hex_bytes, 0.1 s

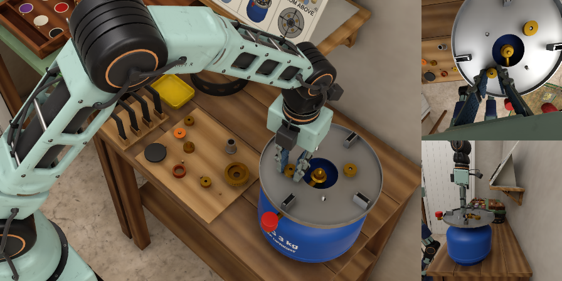R 137 975 609, 0 100 0, 81 0 -58, 24. Camera 1214, -2 82 57, 100 2 0

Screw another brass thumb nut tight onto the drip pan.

80080080080B80DAC9FFF
